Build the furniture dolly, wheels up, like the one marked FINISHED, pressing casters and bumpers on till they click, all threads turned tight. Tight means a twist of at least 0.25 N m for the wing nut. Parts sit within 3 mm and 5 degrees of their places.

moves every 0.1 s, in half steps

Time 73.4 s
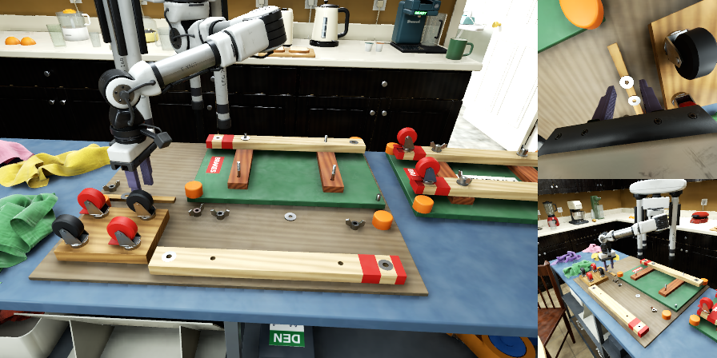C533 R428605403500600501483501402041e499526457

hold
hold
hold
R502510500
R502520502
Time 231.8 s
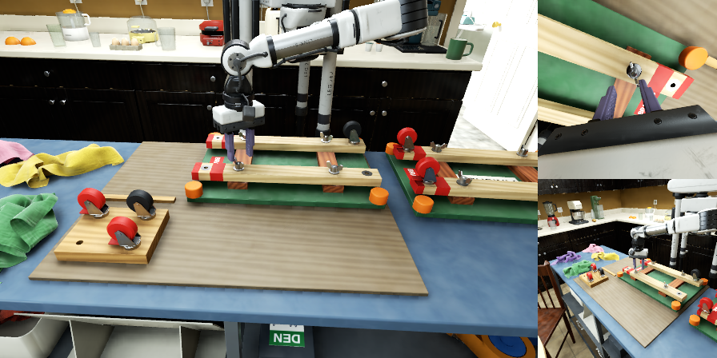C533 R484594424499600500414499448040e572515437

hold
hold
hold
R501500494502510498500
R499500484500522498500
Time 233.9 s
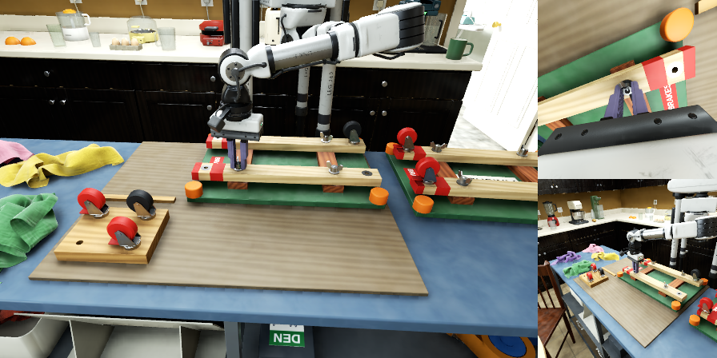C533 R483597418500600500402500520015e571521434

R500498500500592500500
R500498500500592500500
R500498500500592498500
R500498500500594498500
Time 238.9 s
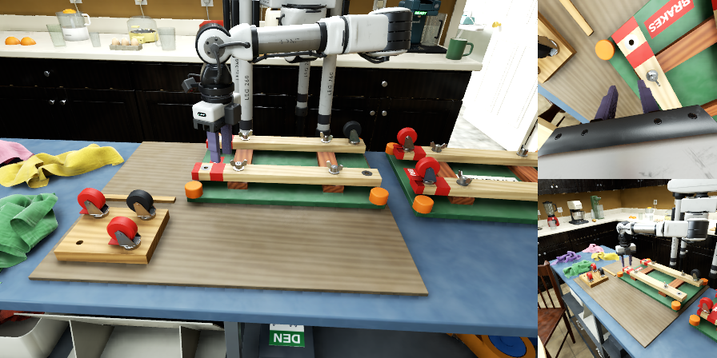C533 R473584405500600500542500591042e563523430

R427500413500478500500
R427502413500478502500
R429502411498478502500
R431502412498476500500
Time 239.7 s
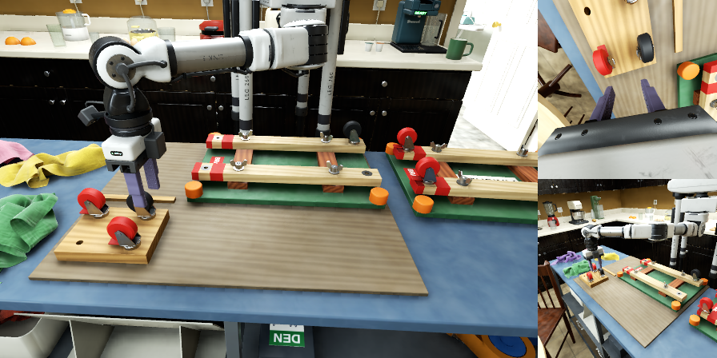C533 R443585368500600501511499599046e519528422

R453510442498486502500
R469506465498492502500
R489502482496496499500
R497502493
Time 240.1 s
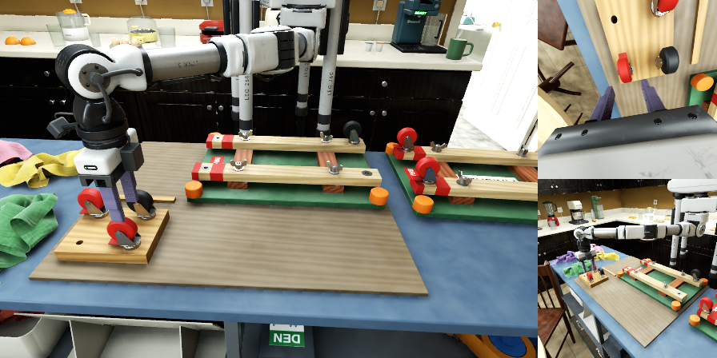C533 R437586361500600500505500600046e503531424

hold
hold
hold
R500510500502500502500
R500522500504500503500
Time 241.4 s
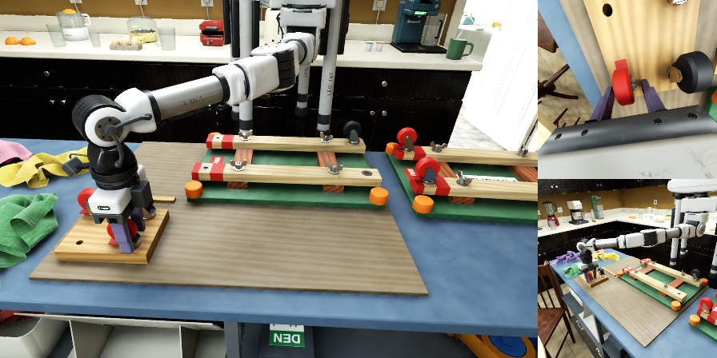C533 R437604361499600501505499600046e504540424

hold
R500500500500500500460
R500498500500500500460
R500498500500500500460
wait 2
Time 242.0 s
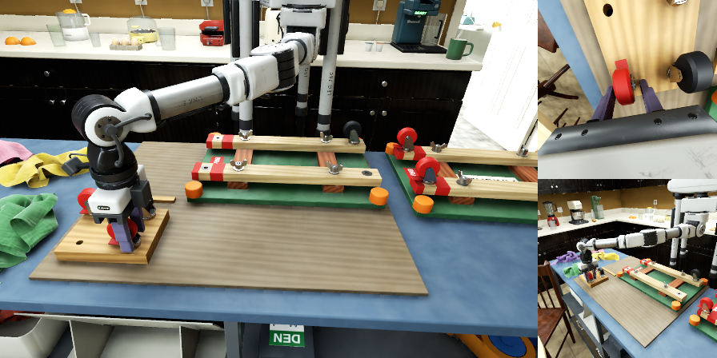C533 R437604361499600501505499600035e503540424

R500500500500500500465
hold
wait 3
R500486500
R500468500
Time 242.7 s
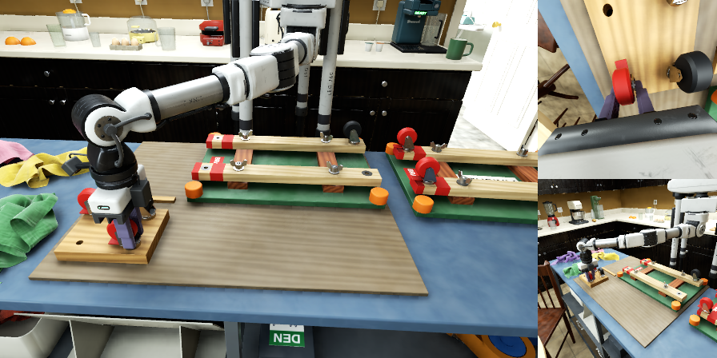C533 R437603361499600501505499600026e503540424

R500436500
R500410502
R503400509
R509410520
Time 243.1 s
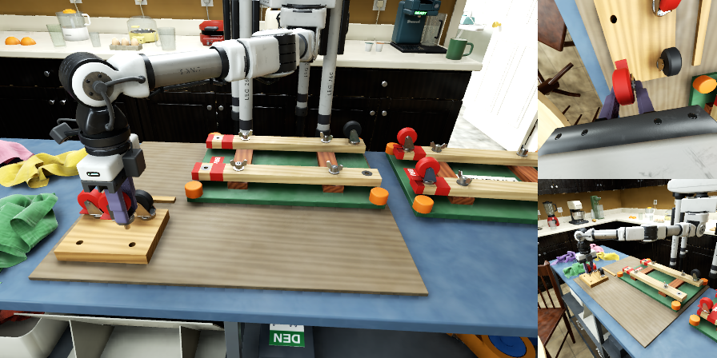C533 R437586362499600500506500600026e504531424

R521436544
R533464570
R542484588
R547496599
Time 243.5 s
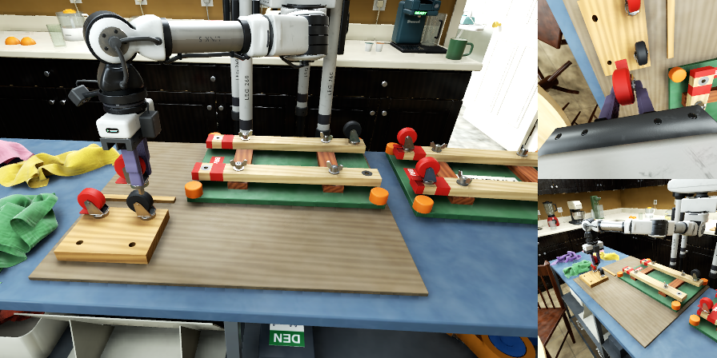C533 R444577375499600500506500600026e522524423

R548500603
R549502605
R548500603
R548502603
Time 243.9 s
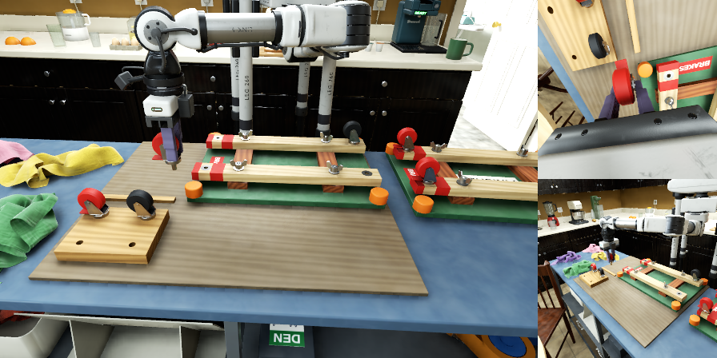C533 R454577397499600500506500600026e542520424

R546506601
R542514592
R531536570
R520554548
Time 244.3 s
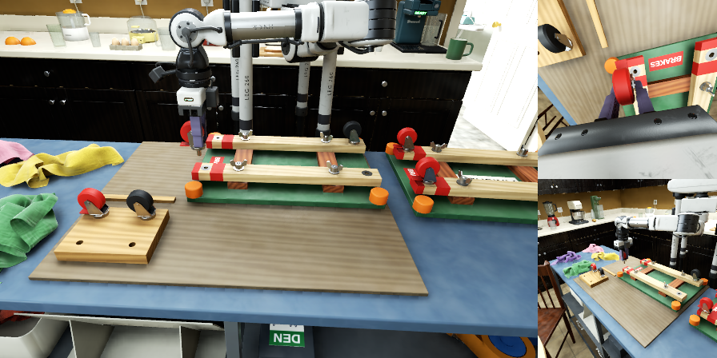C533 R463580415499600500505500600026e554518428

R510554524
R503540509
R500520502
R500506500
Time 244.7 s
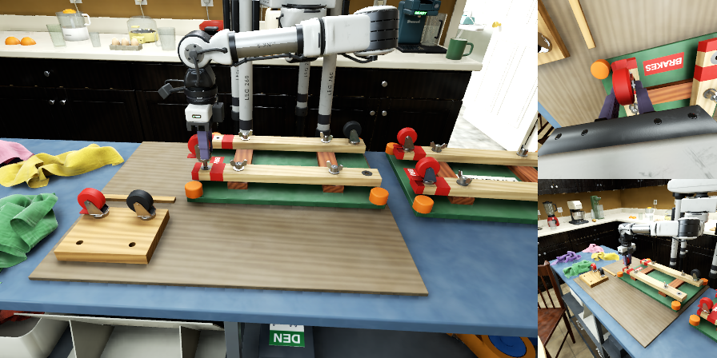C533 R464589419499600501505499600026e555522427

hold
hold
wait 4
R500500500502500500500
R500504500
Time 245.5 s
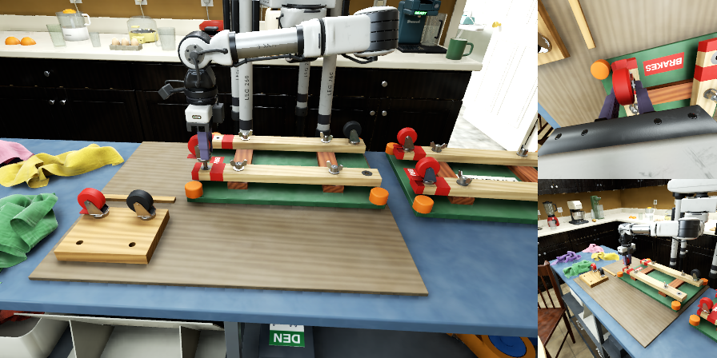C533 R464589418499600501505499600026e555522427

R500510500
R500512502
R500512502
R500508500
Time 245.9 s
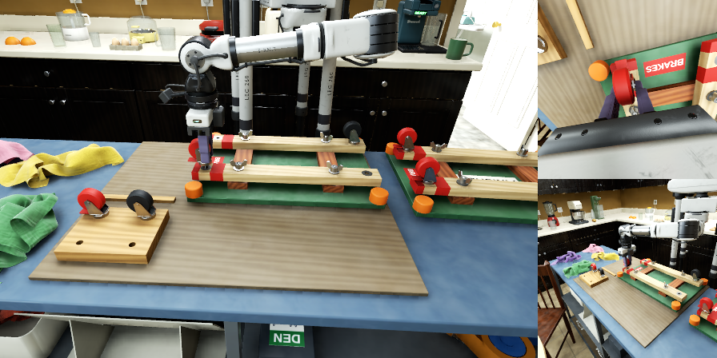C533 R464592419499600501505499600026e555523427

hold
R500500500
hold
R500502500
R500508500
R500516500
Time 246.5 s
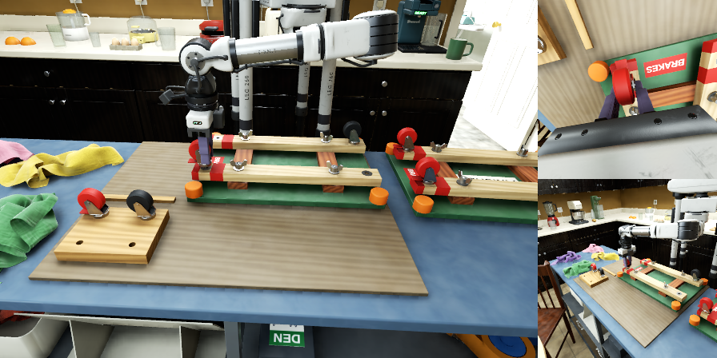C533 R464593419499600501505499600026e555524427

R500522500
R500526500
R500526500
R500534500e497522495
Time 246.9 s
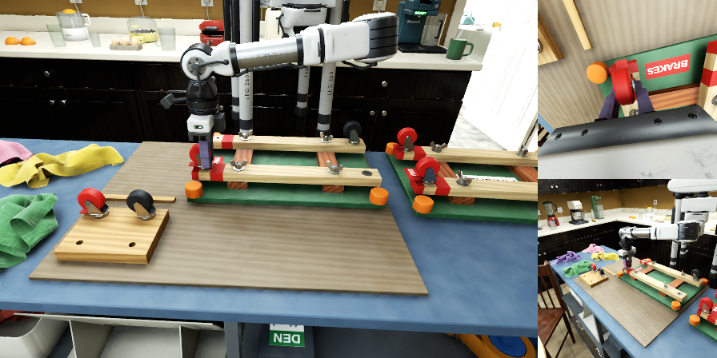C533 R465595419499600501505499600026e555525426

Re497522495
R500534500
hold
hold
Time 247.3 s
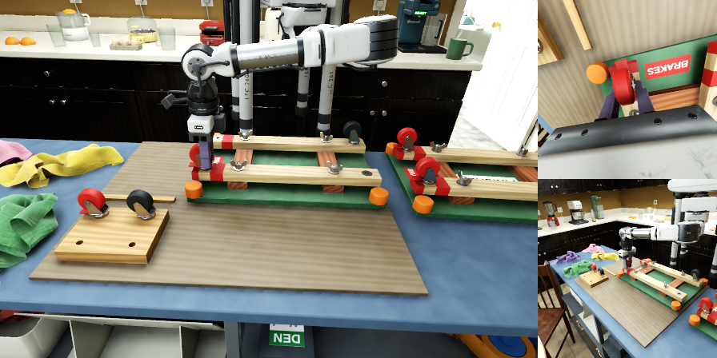C533 R464595419498600501505499600027e555526426

R500524500
R500514500
R500504500
R500496500
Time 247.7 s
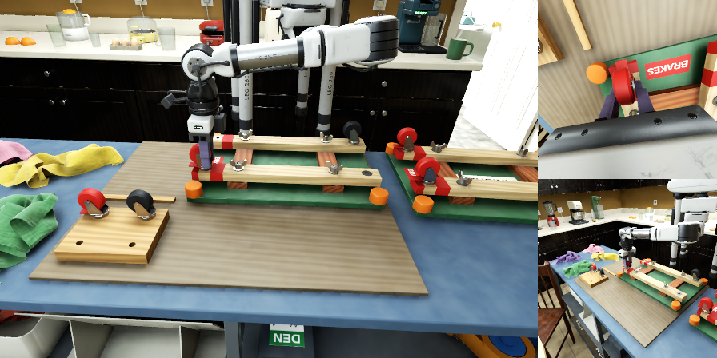C533 R464595419498600501505499600026e556526427

hold
hold
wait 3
R500496500500500498520
hold
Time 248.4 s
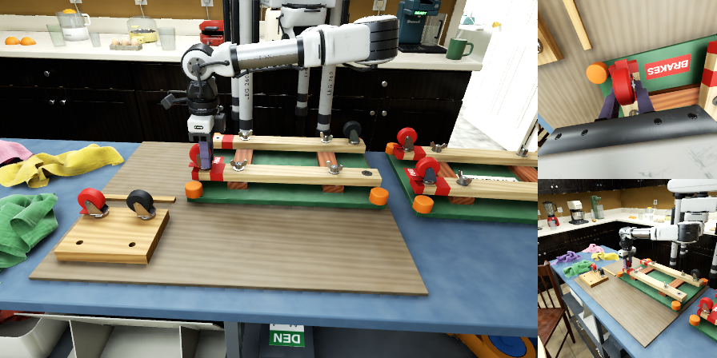C533 R464595419498600501505499600026e556526427

hold
hold
hold
hold
hold
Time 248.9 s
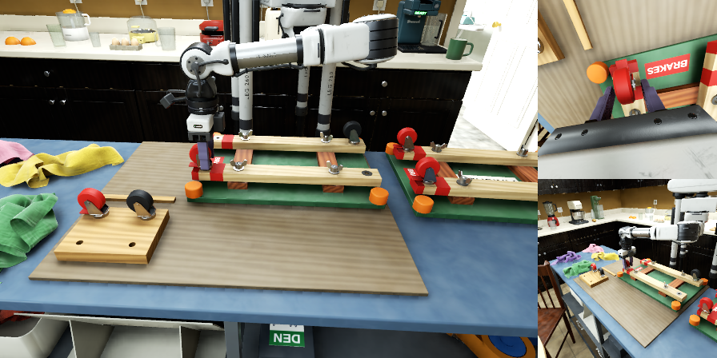C533 R464594419499600501505499600046e555525426

hold
R500488500
R500470500
R500444500
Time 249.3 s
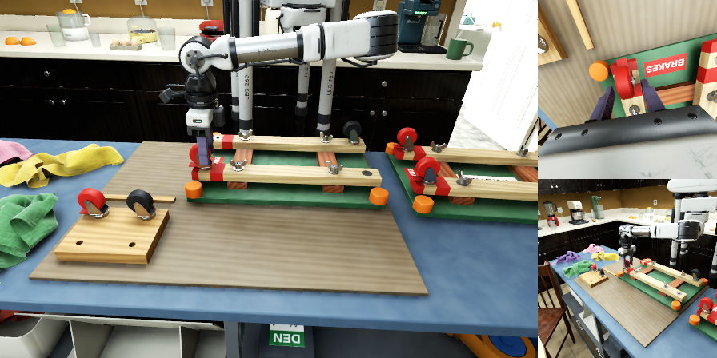C533 R464590419499600501505499600046e555524427

R498426500
R491424494
R482438487
R460464471
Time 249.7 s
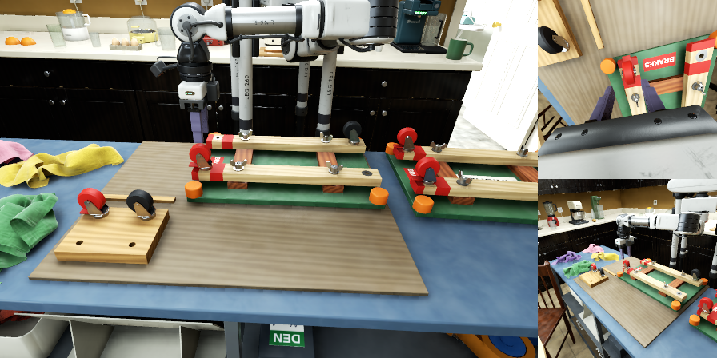C533 R463577417499600501505499600046e554517428

R438486457
R424500447
R416504444
R412504441500500500500
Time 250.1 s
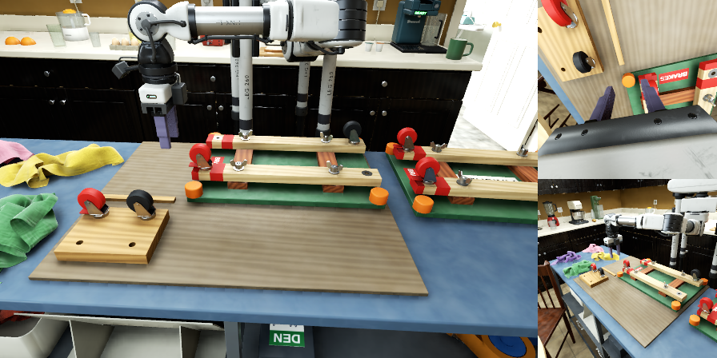C533 R445575405499600502505499600046e537518424

R412504441
R412504441
R412506441
R414506441498498502500
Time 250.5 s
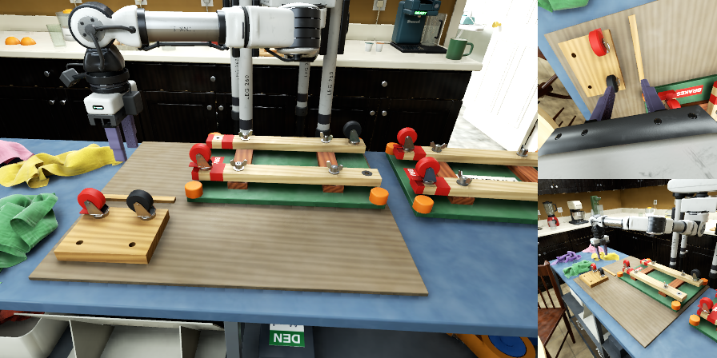C533 R427576393499600502505498600046e515522424

R418512442
R434532455
R453548468
R475548482
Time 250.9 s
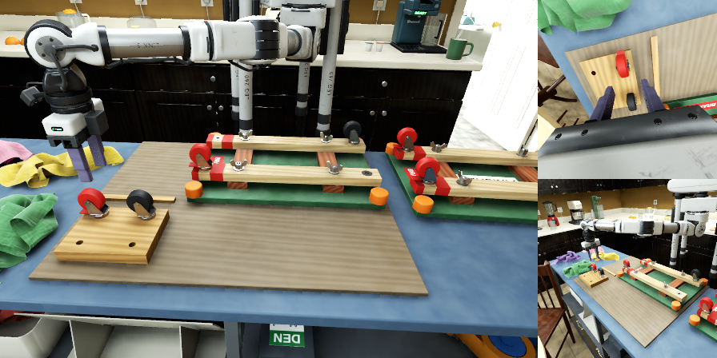C533 R414583385499600502505498600046e495527428

R489536492
R498520498
hold
hold
hold
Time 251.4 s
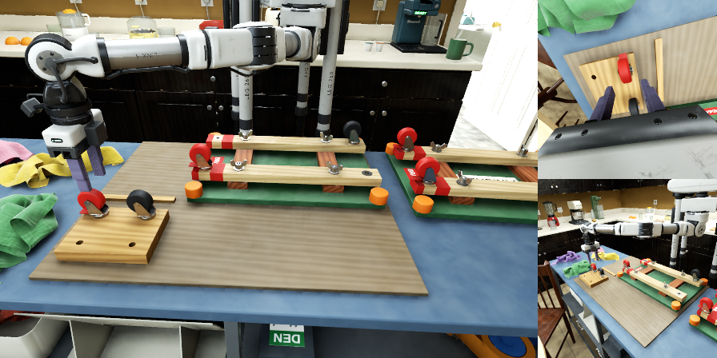C533 R414586384499600501505499600046e494530428

hold
R502510498498500500500
R502522498
R500538498
R500550500
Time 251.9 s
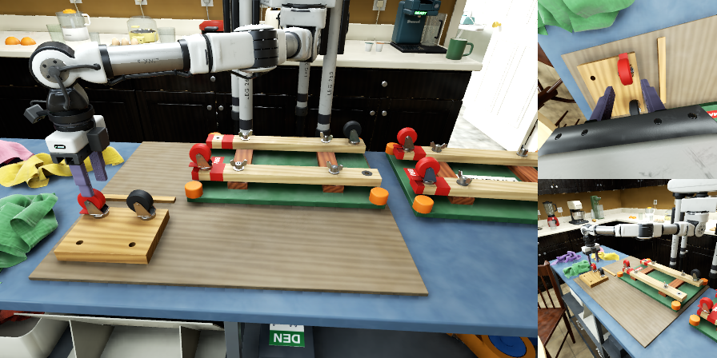C533 R414591384499600500504500600046e494532427

R500558500
R500556500
R500544500
R500528500
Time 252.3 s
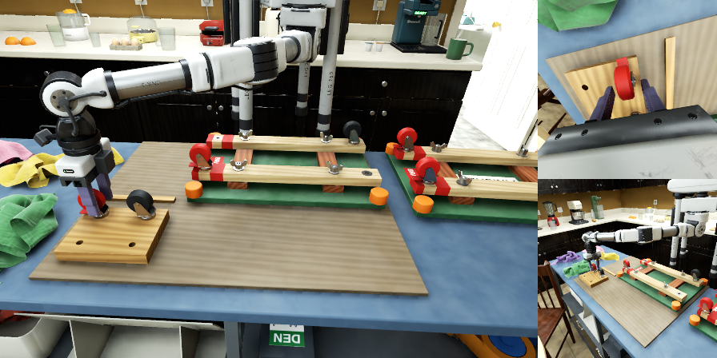C533 R414601384499600500505500600046e494537427

R500514500
hold
hold
R500500500500500500460
R500500500500500500460
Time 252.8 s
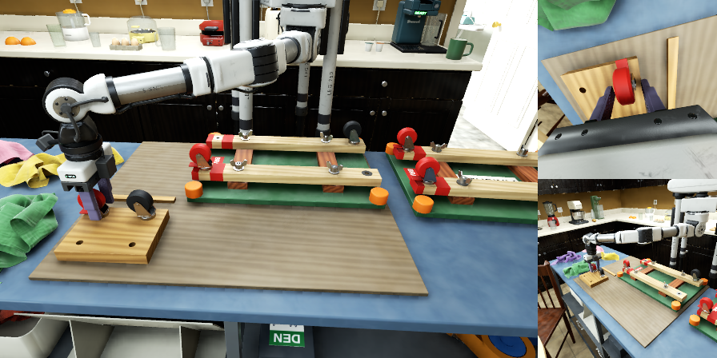C533 R414604384499600500504500600046e494538427

R500500500500500500460
hold
R500500500500500500469
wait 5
R500486500
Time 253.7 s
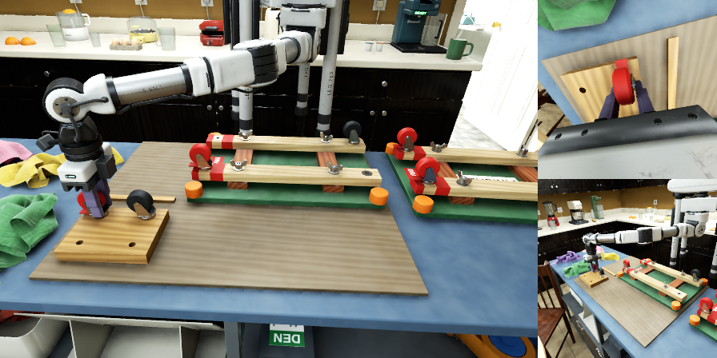C533 R414604384499600500504500600026e494538427

R500472500
R500450500
R503438505
R513446518
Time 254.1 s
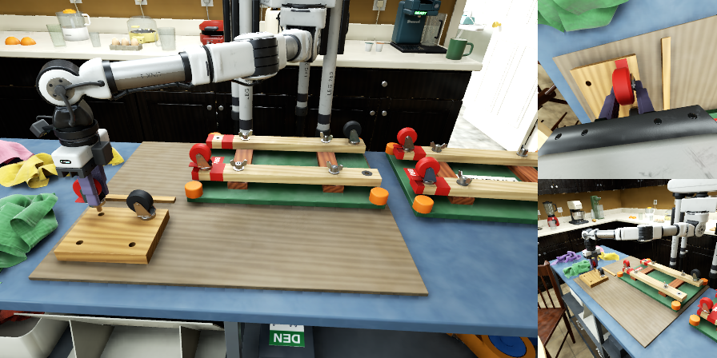C533 R414595384499600500505500600026e495534427

R524466536
R541480559
R552488576
R559490585
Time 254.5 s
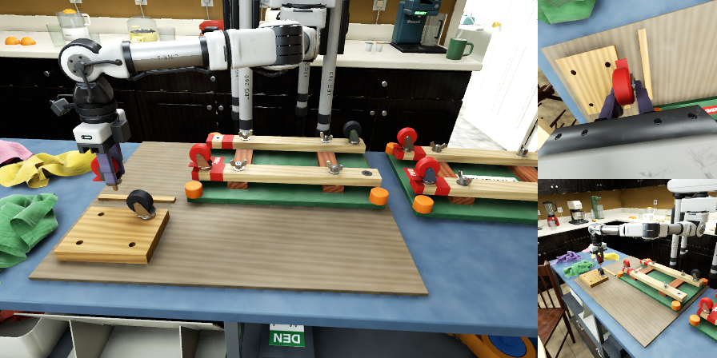C533 R422589395499600500505500600026e509528423

R561492587
R561492587
R561492587
R559492587
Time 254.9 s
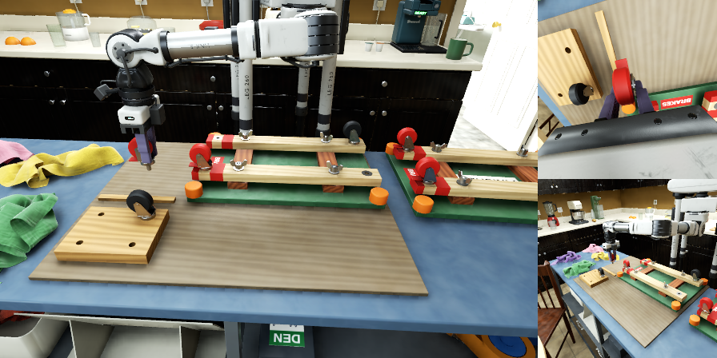C533 R435588414499600500505500600026e526523422

R559492587
R558492589
R560490589
R559490587
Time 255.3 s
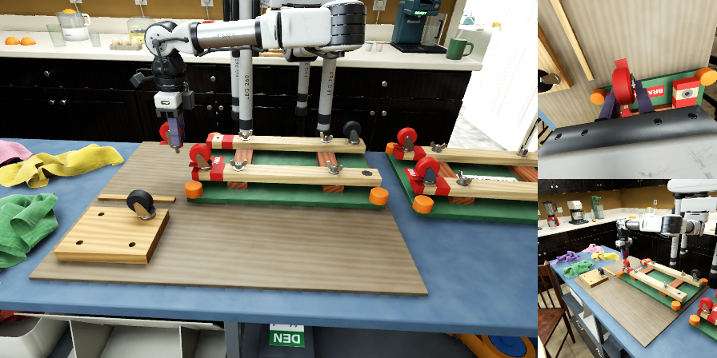C533 R446586430499600500505500600026e538519424

R559492587
R559492587
R559492587
R554504578e533498509
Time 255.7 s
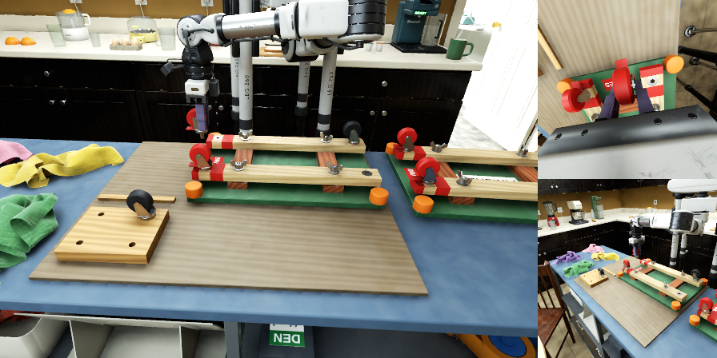C533 R460584451499600500505500600026e548515427

R546518566
R529524543
R514524525
hold
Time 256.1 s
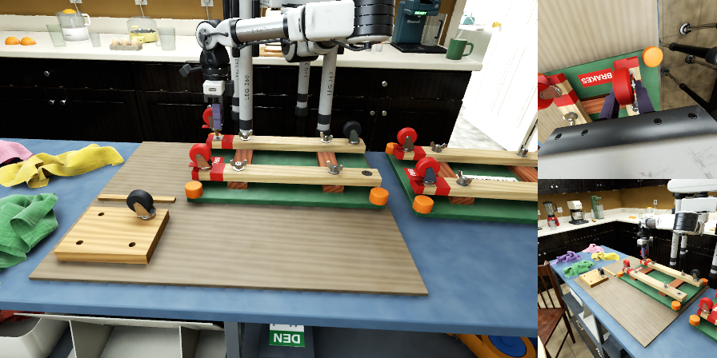C533 R467589461499600500504500600026e551517427

R500506502
hold
hold
hold
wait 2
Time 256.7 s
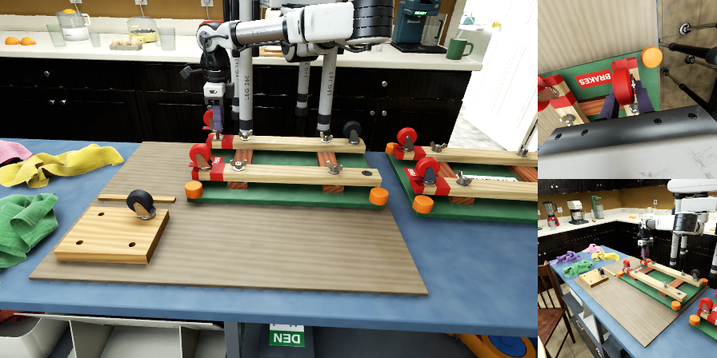C533 R467590461499600500505500600026e551517427

R500498500500500502500
R500500502
R502504502500500502500
R502508500
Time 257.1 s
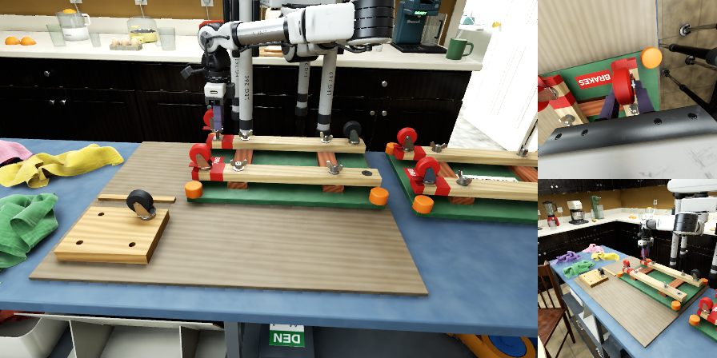C533 R468590461498600500505500600026e552517427

R500512500
R500512500
R500508500
hold
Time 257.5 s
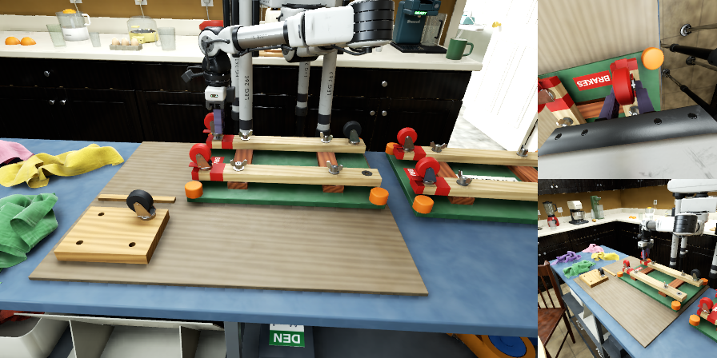C533 R468592461498600500504500600026e552518427

hold
hold
R500508500
R500516500
R500524500
